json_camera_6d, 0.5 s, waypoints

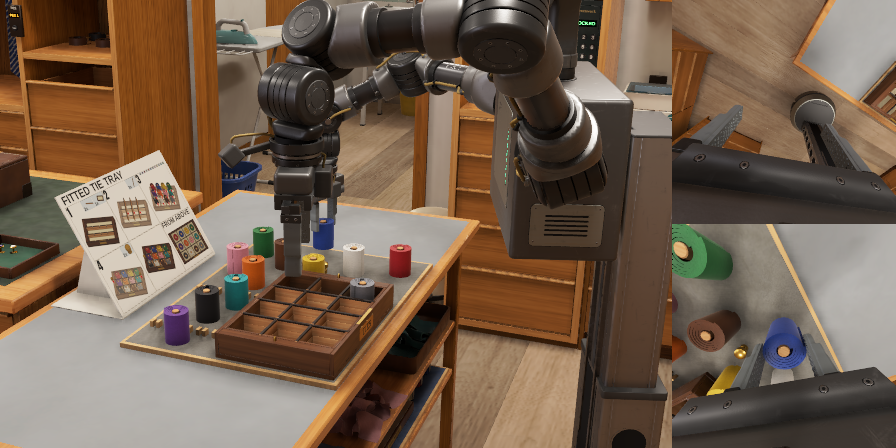R -32 -2 2358, -1 94 34, 63 -26 73, 53. L -50 34 1245, 0 94 34, 6 -33 94, 110. Base. Camera 894, 0 -94 -34
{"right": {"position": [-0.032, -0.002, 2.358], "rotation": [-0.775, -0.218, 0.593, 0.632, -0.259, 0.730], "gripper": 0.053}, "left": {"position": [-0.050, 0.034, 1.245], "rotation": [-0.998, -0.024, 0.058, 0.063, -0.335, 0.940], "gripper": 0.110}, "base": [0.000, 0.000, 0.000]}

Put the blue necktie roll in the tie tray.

{"right": {"position": [-0.056, -0.019, 2.250], "rotation": [-0.775, -0.217, 0.594, 0.632, -0.261, 0.730], "gripper": 0.044}, "left": {"position": [-0.050, 0.034, 1.244], "rotation": [-0.998, -0.025, 0.058, 0.063, -0.335, 0.940], "gripper": 0.110}, "base": [0.000, 0.000, 0.000]}
